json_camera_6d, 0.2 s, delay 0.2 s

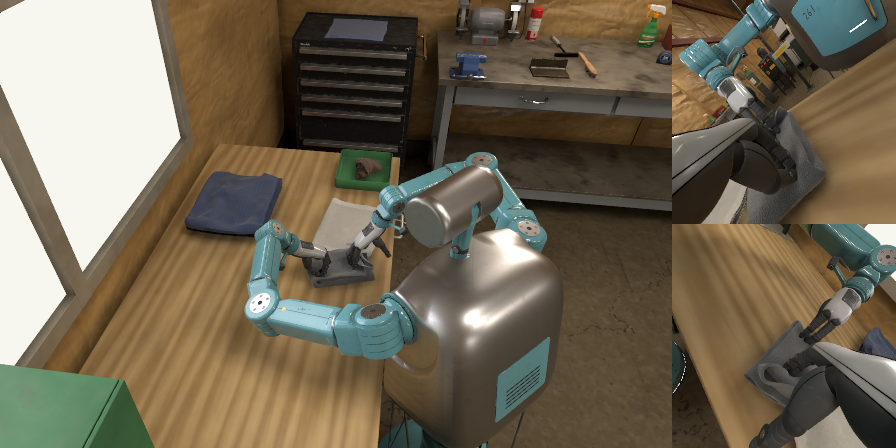R 109 113 1609, 19 73 65, -96 29 -4, 96, tips 15 -11 123, 21 104 125, 5 104 125. L -52 151 1587, 16 73 66, -95 29 -9, 0, tips 16 -41 124, 21 -54 125, 4 -54 125. Base. Camera 1979, 1 -77 -64
{"right": {"position": [0.109, 0.113, 1.609], "rotation": [0.214, 0.620, -0.755, -0.957, 0.287, -0.036], "gripper": 0.096, "thumb": [0.015, -0.011, 0.123], "index": [0.021, 0.104, 0.125], "middle": [0.005, 0.104, 0.125]}, "left": {"position": [-0.052, 0.151, 1.587], "rotation": [0.259, 0.617, -0.743, -0.952, 0.293, -0.088], "gripper": 0.000, "thumb": [0.016, -0.041, 0.124], "index": [0.021, -0.054, 0.125], "middle": [0.004, -0.054, 0.125]}, "base": [0.000, 0.000, 0.000]}

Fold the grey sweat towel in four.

{"right": {"position": [0.110, 0.108, 1.612], "rotation": [0.213, 0.621, -0.754, -0.957, 0.288, -0.034], "gripper": 0.096, "thumb": [0.015, -0.010, 0.124], "index": [0.021, 0.104, 0.125], "middle": [0.004, 0.104, 0.125]}, "left": {"position": [-0.052, 0.152, 1.588], "rotation": [0.259, 0.616, -0.744, -0.952, 0.293, -0.088], "gripper": 0.002, "thumb": [0.015, -0.038, 0.124], "index": [0.021, -0.054, 0.125], "middle": [0.004, -0.055, 0.126]}, "base": [0.000, 0.000, 0.000]}
